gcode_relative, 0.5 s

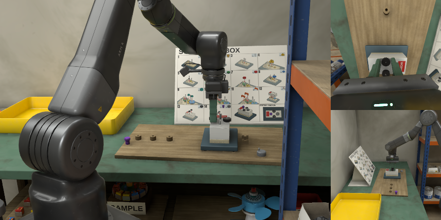R 620 15 97, 0 0 -100, 83 56 0, 30. Base. Camera -322 -582 467, 73 61 -30, 63 -77 -4

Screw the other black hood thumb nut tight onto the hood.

G91 G1 X-0.3 Y-0.4 Z-0.2 A-0.1 B0.0 C26.9 S16.9
